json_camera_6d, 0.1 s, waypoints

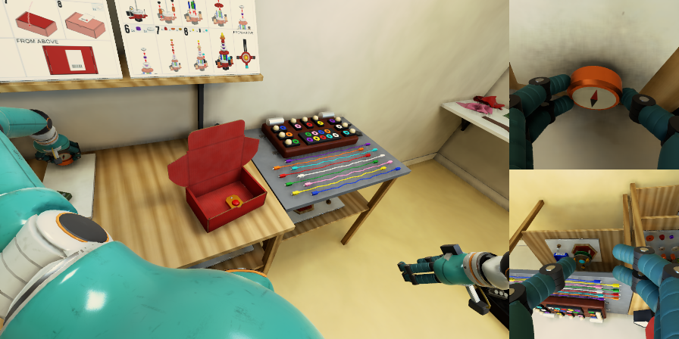R 393 237 591, -17 34 93, -94 24 -26, 36, tips 0 -27 145, 12 26 147, -12 26 146. L -695 -44 877, -34 37 86, -84 30 -46, 45, tips 0 33 145, 12 -30 147, -12 -28 146. Base. Camera 701, 15 -73 -66
{"right": {"position": [0.393, 0.237, 0.591], "rotation": [0.307, 0.911, -0.275, -0.937, 0.238, -0.256], "gripper": 0.036, "thumb": [0.000, -0.027, 0.145], "index": [0.012, 0.026, 0.147], "middle": [-0.012, 0.026, 0.146]}, "left": {"position": [-0.695, -0.044, 0.877], "rotation": [0.429, 0.878, -0.213, -0.837, 0.299, -0.458], "gripper": 0.045, "thumb": [0.000, 0.033, 0.145], "index": [0.012, -0.030, 0.147], "middle": [-0.012, -0.028, 0.146]}, "base": [0.000, 0.000, 0.000]}

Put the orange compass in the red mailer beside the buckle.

{"right": {"position": [0.394, 0.237, 0.590], "rotation": [0.305, 0.911, -0.276, -0.937, 0.236, -0.258], "gripper": 0.035, "thumb": [0.000, -0.027, 0.145], "index": [0.012, 0.026, 0.147], "middle": [-0.012, 0.026, 0.146]}, "left": {"position": [-0.665, -0.023, 0.820], "rotation": [0.431, 0.876, -0.217, -0.837, 0.298, -0.460], "gripper": 0.030, "thumb": [0.000, 0.018, 0.142], "index": [0.012, -0.018, 0.144], "middle": [-0.012, -0.017, 0.144]}, "base": [0.000, 0.000, 0.000]}
